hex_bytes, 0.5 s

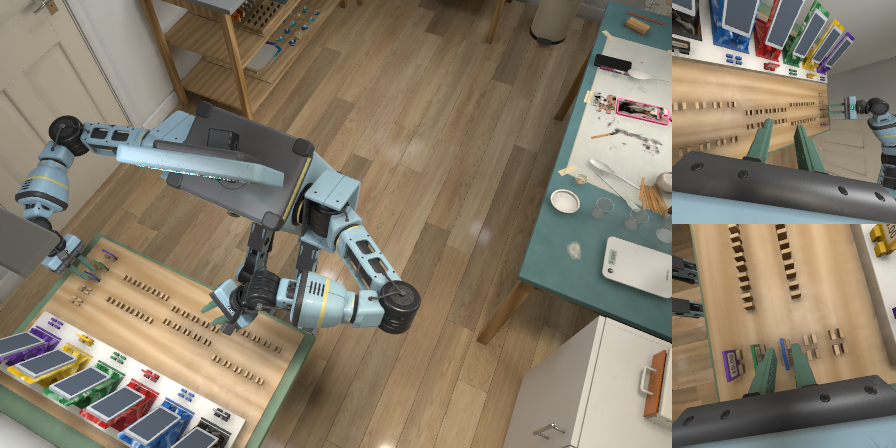R -775 1362 647, 38 91 -19, -44 -1 -90, 22. L -324 1170 436, -72 69 -1, -56 -57 60, 30. Base. Camera 1417, -1 86 51, 100 1 0

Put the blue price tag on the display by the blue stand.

7A97FF8B98117E1808CD1800800800800800800B90800800800
